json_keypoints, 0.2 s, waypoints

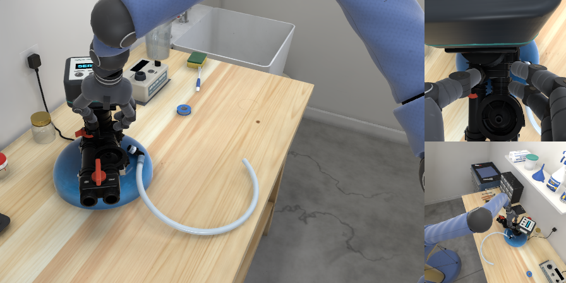R 584 -828 240, 2 -42 -91, -96 23 -13, 40, tips 0 -32 176, 15 31 178, -15 31 178. Camera 720 62 869, -35 -71 -62, -92 39 7
{"arm": {"points": [581.7, -777.6, 348.8, 613.2, -835.4, 244.1, 555.6, -821.4, 236.1], "thumb": [0.0, -31.7, 175.7], "index": [15.2, 30.8, 178.1], "middle": [-15.2, 30.5, 178.0]}}

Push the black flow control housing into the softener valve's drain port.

{"arm": {"points": [582.3, -779.1, 340.1, 611.8, -836.5, 234.4, 553.3, -821.7, 227.5], "thumb": [0.0, -31.6, 176.4], "index": [15.2, 31.0, 178.3], "middle": [-15.2, 31.6, 178.1]}}
